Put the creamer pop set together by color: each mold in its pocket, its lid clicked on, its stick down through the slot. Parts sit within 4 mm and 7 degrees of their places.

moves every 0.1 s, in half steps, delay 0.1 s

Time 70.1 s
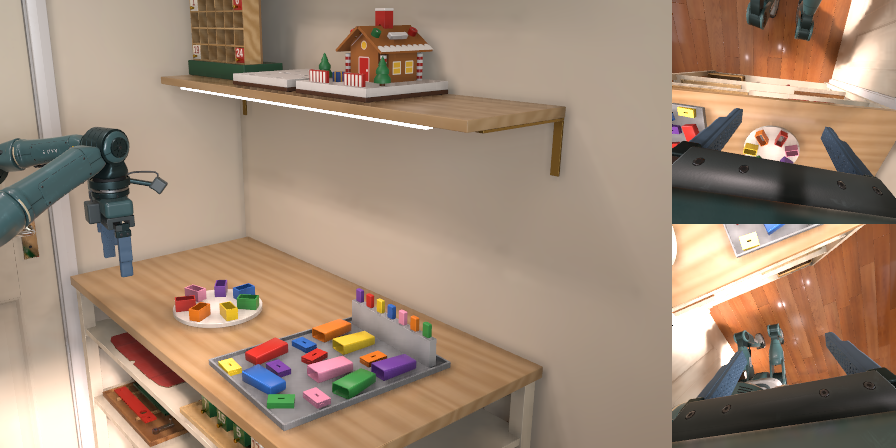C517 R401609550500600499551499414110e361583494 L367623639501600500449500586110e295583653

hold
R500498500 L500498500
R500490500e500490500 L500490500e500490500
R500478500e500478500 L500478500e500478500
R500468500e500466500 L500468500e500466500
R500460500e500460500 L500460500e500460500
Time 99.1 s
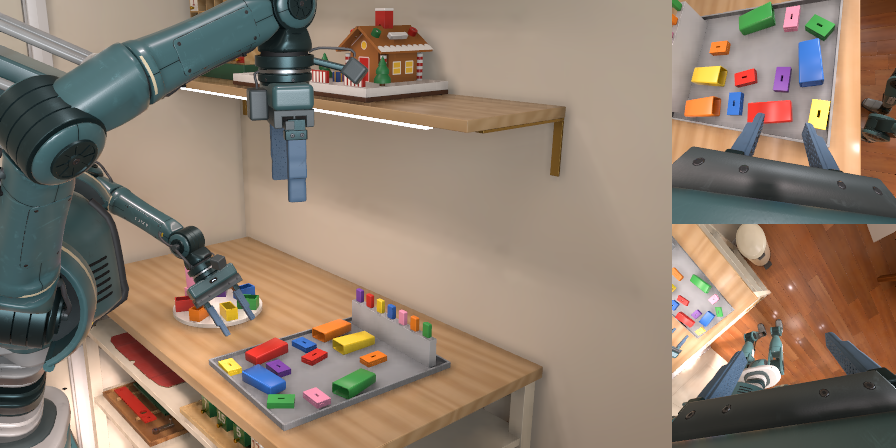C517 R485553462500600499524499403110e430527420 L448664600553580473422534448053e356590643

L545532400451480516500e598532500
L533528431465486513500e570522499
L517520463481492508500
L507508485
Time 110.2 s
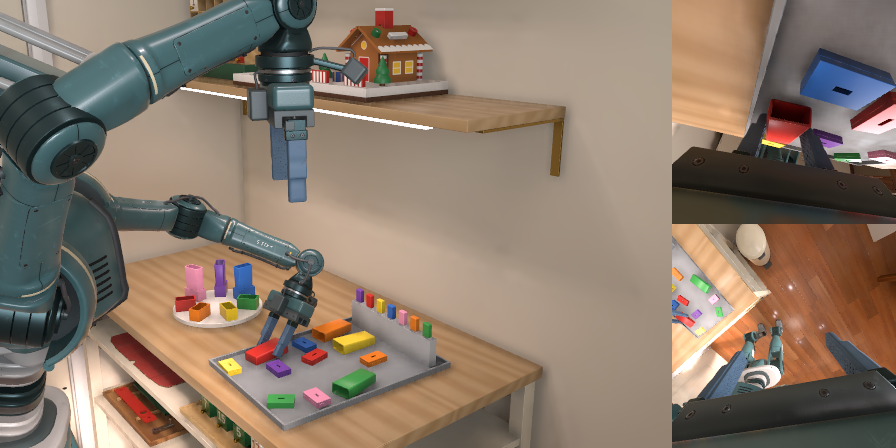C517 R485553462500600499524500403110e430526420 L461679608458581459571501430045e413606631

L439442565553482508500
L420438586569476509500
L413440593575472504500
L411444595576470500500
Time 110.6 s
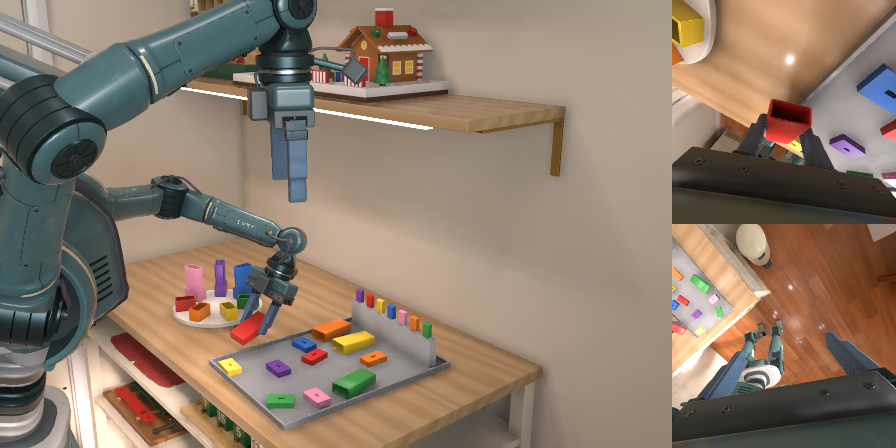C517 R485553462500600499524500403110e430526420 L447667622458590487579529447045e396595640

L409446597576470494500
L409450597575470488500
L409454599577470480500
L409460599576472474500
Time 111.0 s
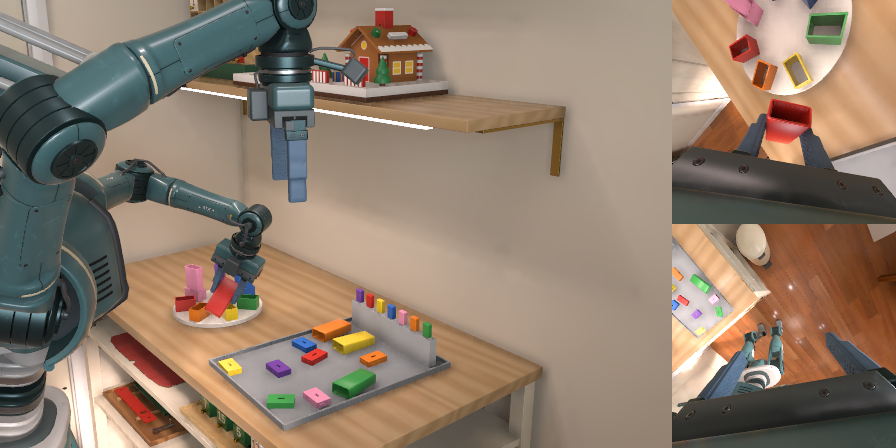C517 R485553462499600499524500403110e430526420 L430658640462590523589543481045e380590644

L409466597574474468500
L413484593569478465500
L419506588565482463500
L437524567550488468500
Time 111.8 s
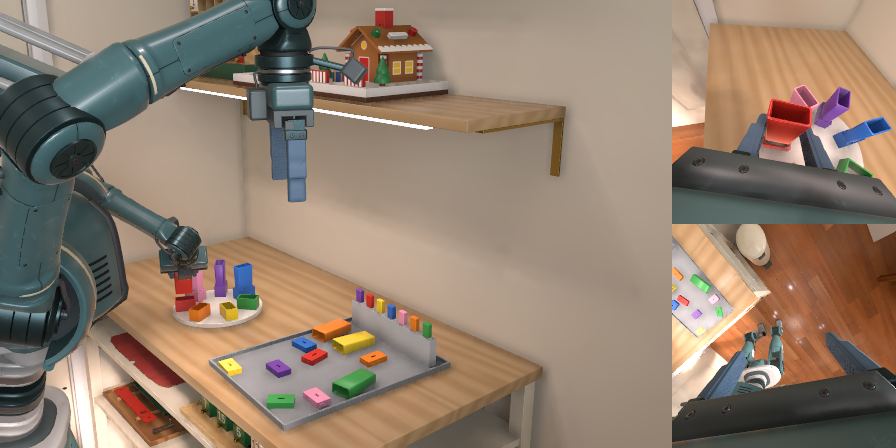C517 R485553462500600499524500403110e430526420 L403658669480562576597500526045e349589641

hold
L502506500
L502510500
L500514500
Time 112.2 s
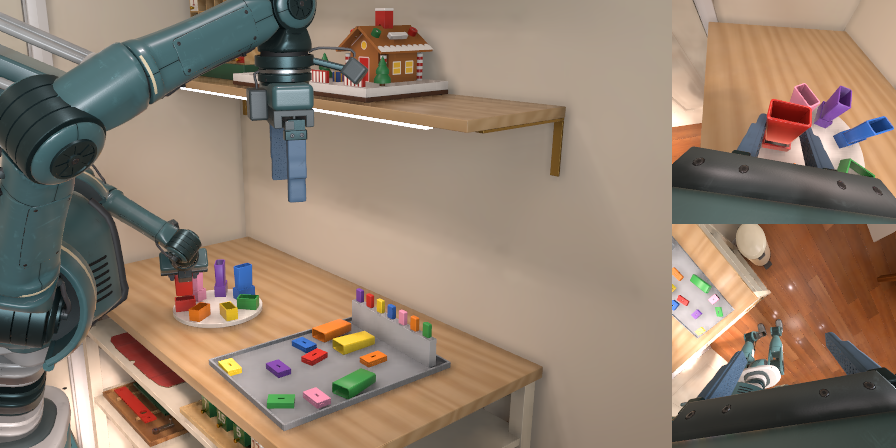C517 R485553462500600499524500403110e430526420 L403659669480562576597500526045e349589641

L498516500
L500522500
L500528500
L500530500
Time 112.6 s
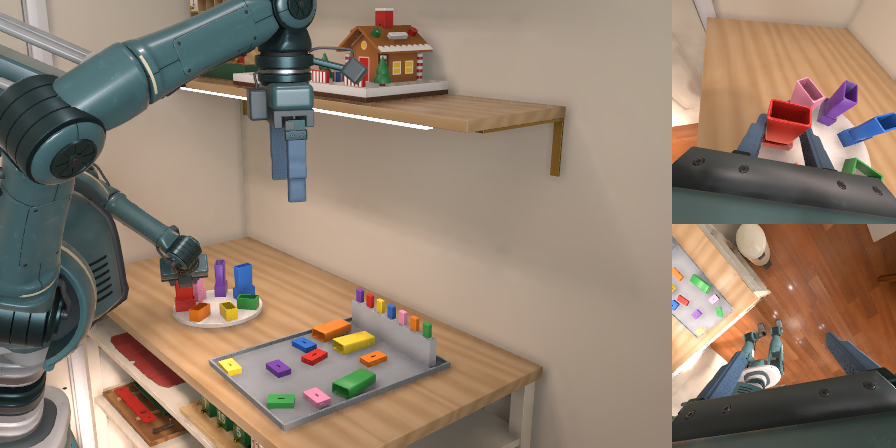C517 R485553462500600499524500403110e430526420 L403663669480562576597500526045e352589642

L500530500
L500522500
L500514500
L500506500
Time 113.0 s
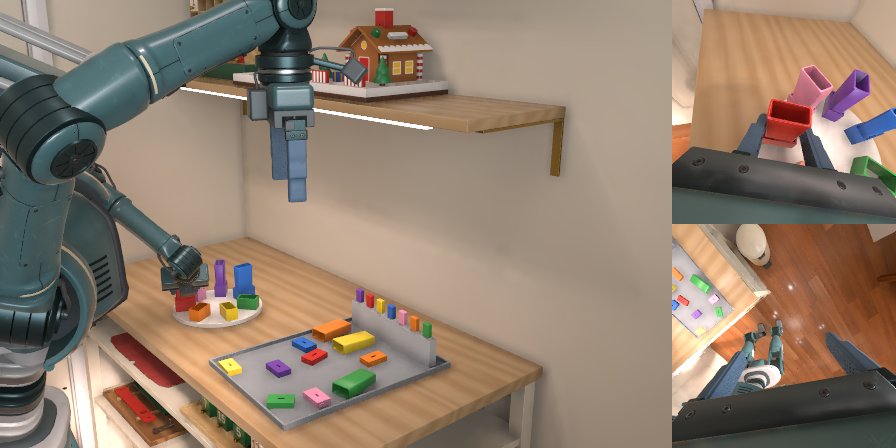C517 R485553462500600499524500403110e430526420 L403668669480562576597500526045e355590643

hold
L500502500498500500500
hold
hold
L500502500500500500513
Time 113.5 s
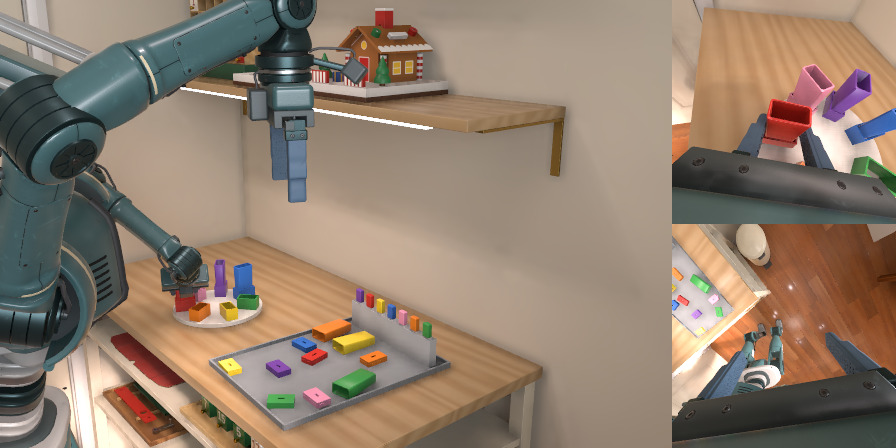C517 R485553462500600499524500403110e430526420 L403668669480562576597500526045e355590643

hold
hold
hold
L500496498
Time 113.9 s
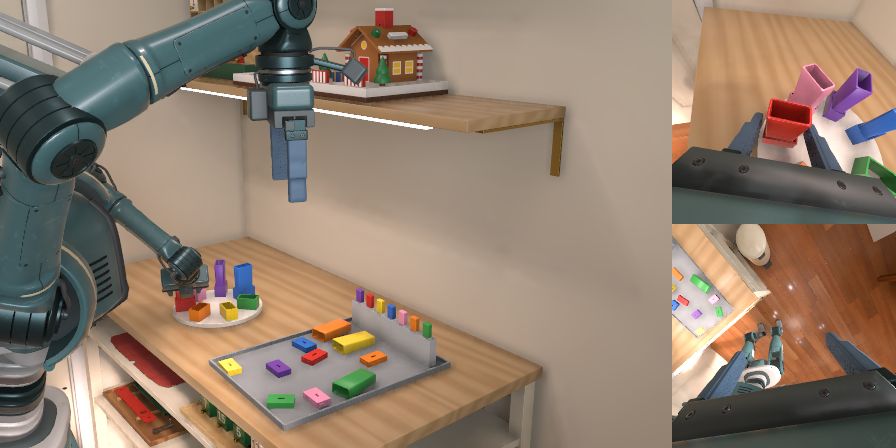C517 R485553462500600499524500403110e430527420 L403668669480562576597499526058e355590643

L500476500
L502448500
L502410500e453490486
L507392491498502500500e453494484
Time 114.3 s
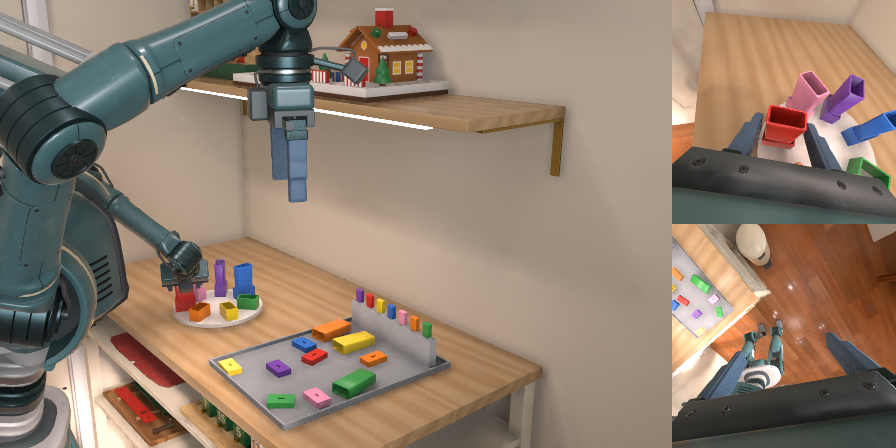C517 R485553462500600499524499403110e430527420 L403661669480562576597500526058e349589641

L539426461496510500500e500502498
L577476428492518503500
L597508408492524503500
L599516404492526503500e610512522
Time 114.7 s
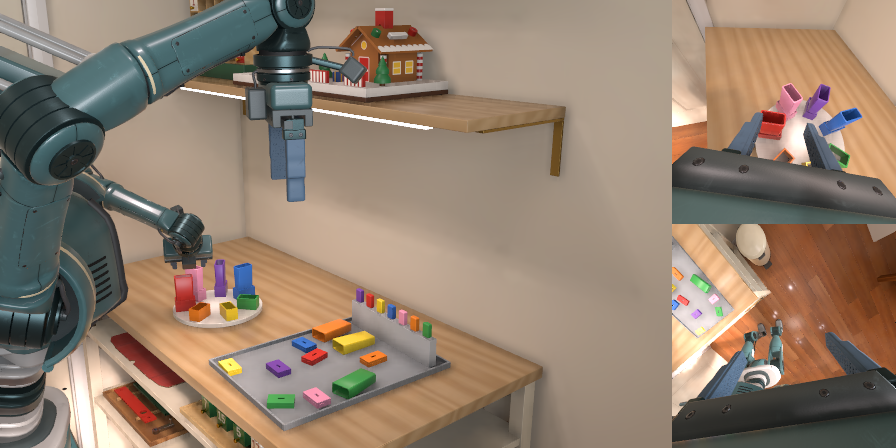C517 R484553462500600499524499403110e430527420 L413649659486565575599501517058e357590643

L597518404492524501500e617508513
L597520406492524501500e623508503
L597522406492526501500e622514491
L597522404492526501500e617514483
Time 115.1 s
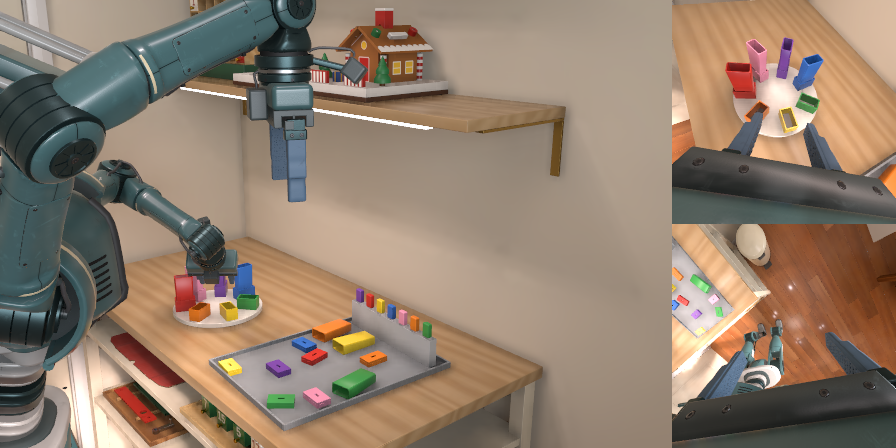C517 R485553462500600499524499403110e430526420 L431652642498568573600502501058e376591644

L597522404494526500500e616516473
L595522404494526500500e612518463
L595522406494528500500e605518454
L597522406496528498500e598516448
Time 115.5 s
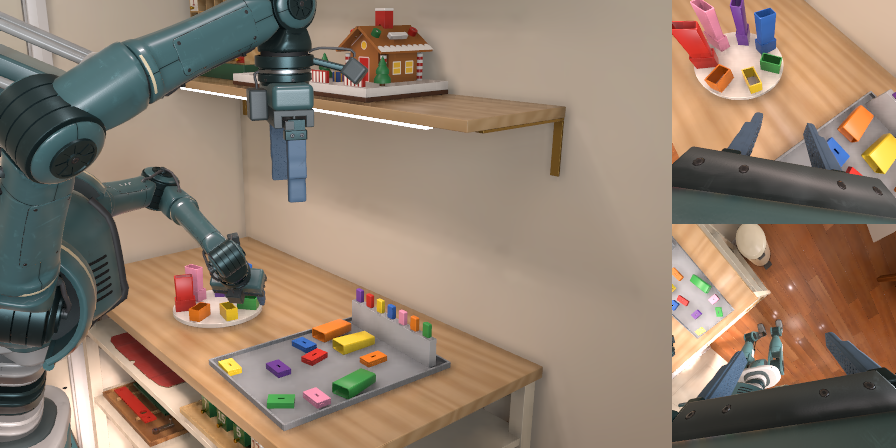C517 R485553462500600499524499403110e430526420 L451656622510571570598503482058e401595639

L595522406496528498500e590518443
L595524404496528498500e585520435
L595524404498526498500e579518432
L595524404498526498500e575514426
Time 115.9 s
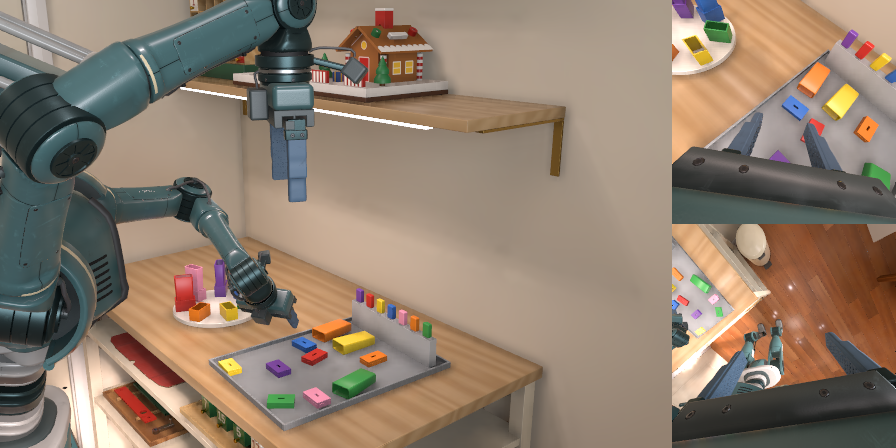C517 R485553462500600499524499403110e430526420 L472661602524573564593502463058e420599627

L595524406498528498500
L593526407500528498500
L589528411500526498500
L584528417500524498500
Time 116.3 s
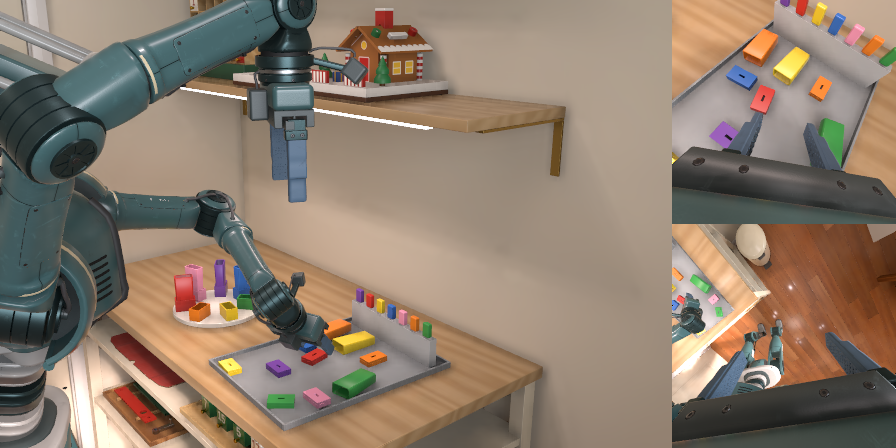C517 R485553462500600499524499403110e430526420 L494667580538573558583501444058e437603606

L564524439500518498500
L539520461500512498500
L519512485500506498500
hold
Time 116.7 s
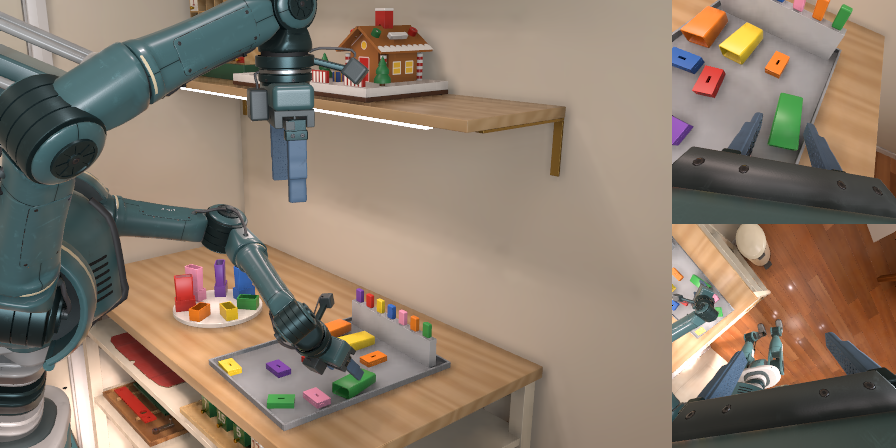C517 R485553462500600499524499403110e430526420 L505672568544572553576501435058e441606597

hold
hold
L500500500
L500502500
L500514500
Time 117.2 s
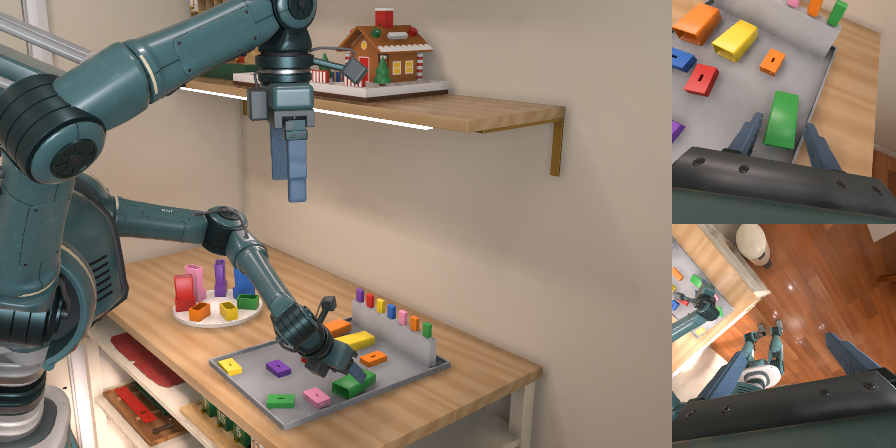C517 R485553462500600499524499403110e430526420 L506672568545572553576500435058e441606597

L500526500
L498530500
L498526498
L500514500
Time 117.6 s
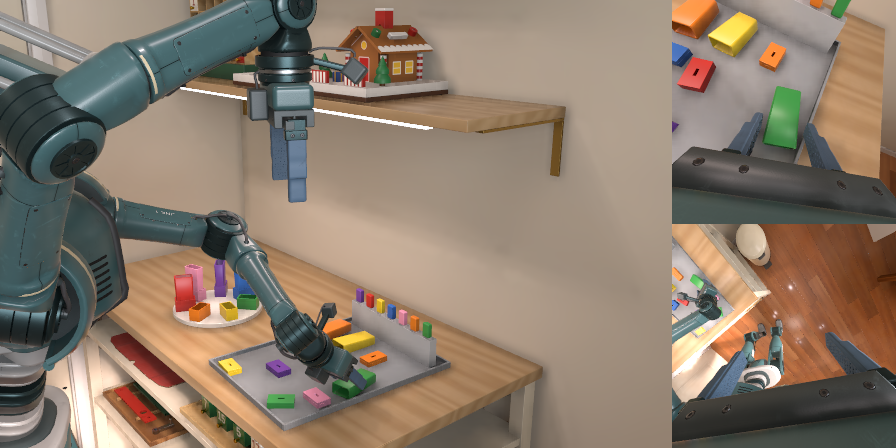C517 R485553462500600499524500403110e430526420 L506677568545572553576501435058e441610595

hold
hold
L500500500500500500483
hold
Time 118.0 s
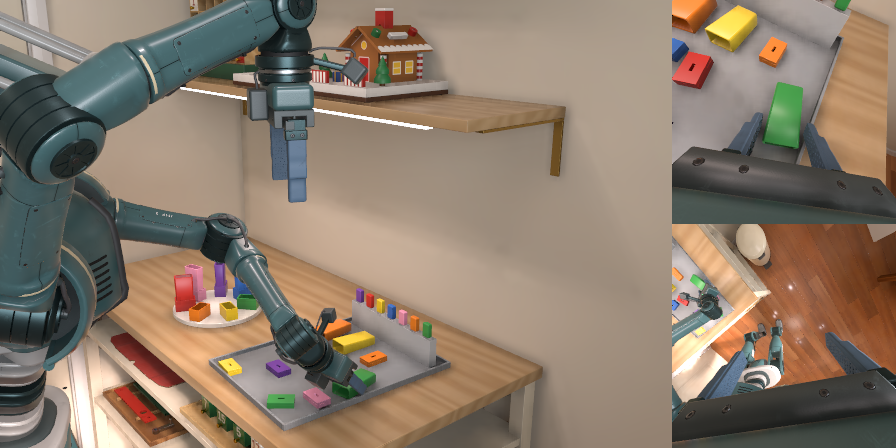C517 R485553462500600499524500403110e430526420 L506678568545572553576500435055e441610595

hold
hold
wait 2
L498498502500502500500
L491484515505508508500
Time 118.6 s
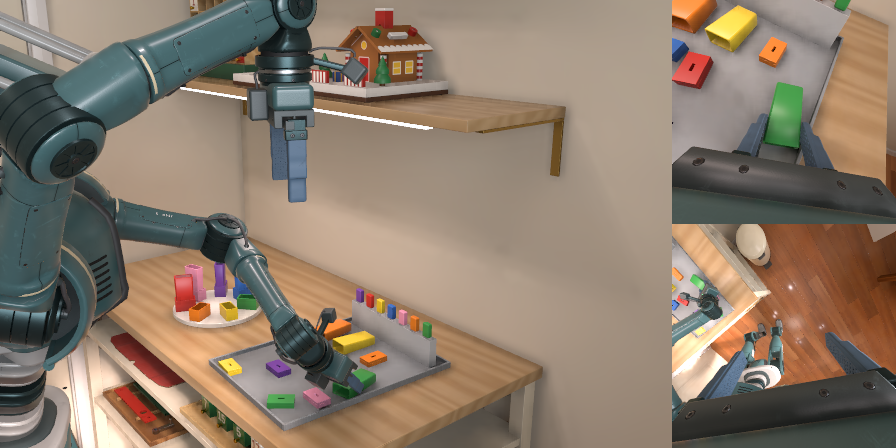C517 R485553462500600499524500403110e430526420 L506678568545572553576500435045e441610595

L479470534513516517500
L461460567525532532500
L443458597534546546500e472432578
L432456611538554553500e460422585
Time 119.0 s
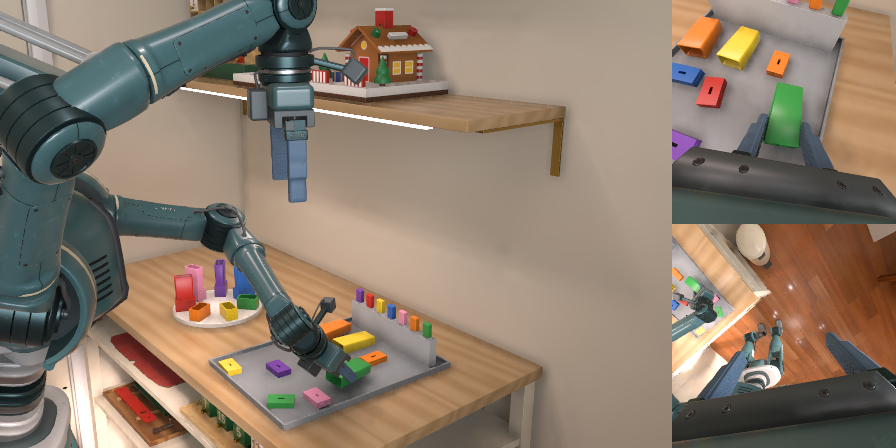C517 R485553462500600499524500403110e430526420 L500672578542572554562521424045e437600607

L428460614538556557500
L428464614539556559500
L431464616537556561500
L429466616535556564500
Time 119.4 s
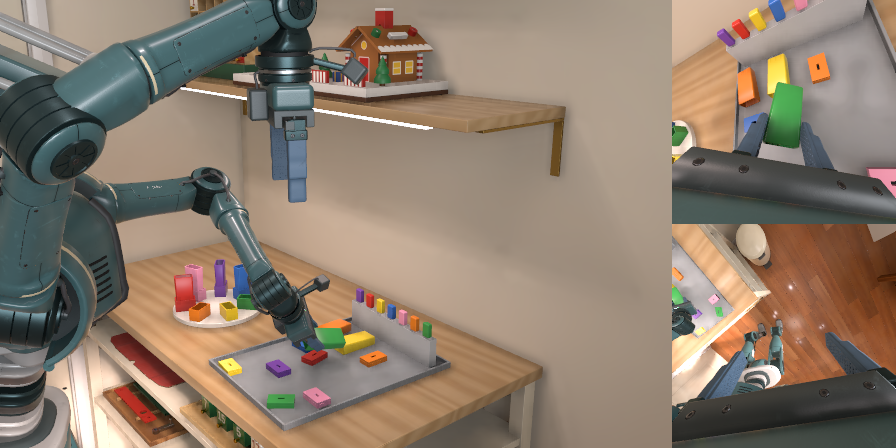C517 R485553462499600499524500403110e430527420 L485663601536573559512559420045e425586624

L429468616533556564500e409466569
L429470616531556564500e399488566
L429472616531558564500e388502561
L429472616529558564500e380508553
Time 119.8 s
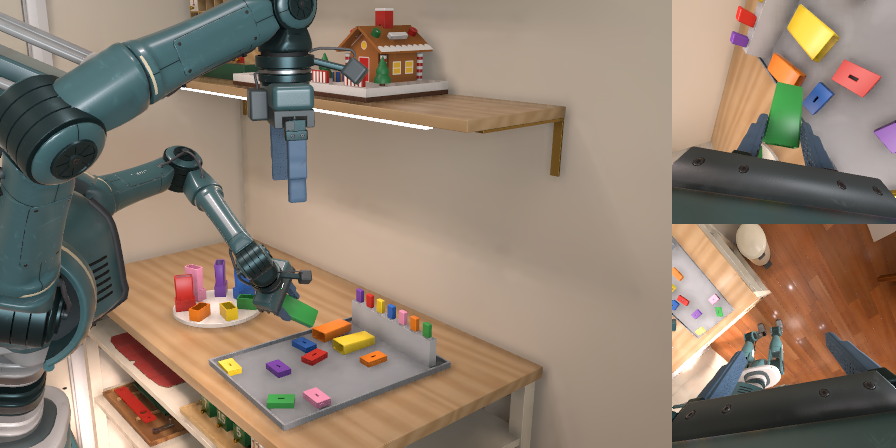C517 R485553462499600499524500403110e430526420 L472658622528573562460568438045e410581634

L428474614527558566500e381516541
L429476616525558568500e384518529
L429482616523558568500e387522519
L430490614521556569500
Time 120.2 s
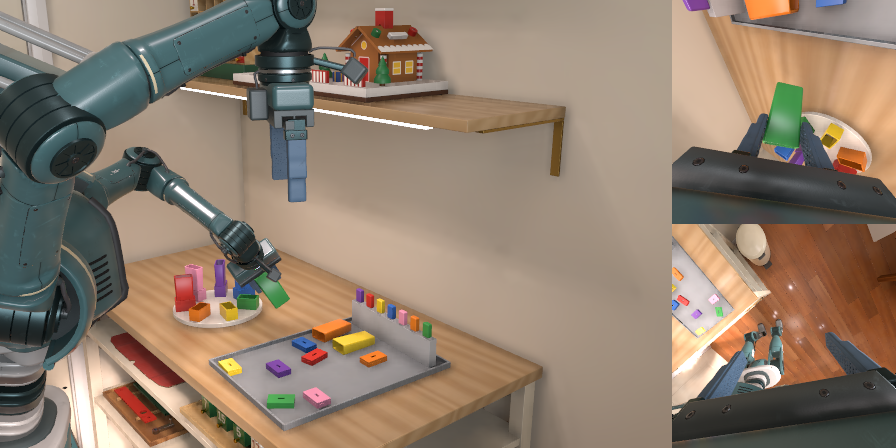C517 R485553462500600499524500403110e430526420 L457652646521572566414546477045e385584643

L434500603519552563500
L452512574514538547500
L471520542508522527500
L489514519503510514500
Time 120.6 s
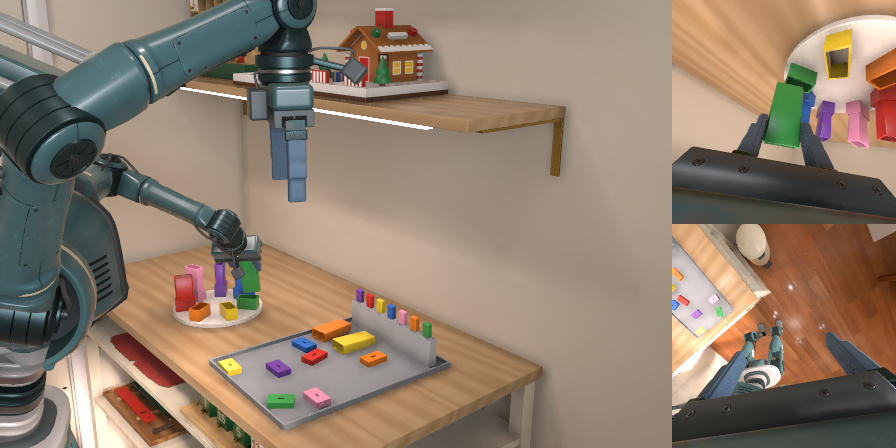C517 R485553462500600499524500403110e430526420 L444652667514571569401506514045e367588644

hold
hold
hold
L502506498
L502510498502500498500
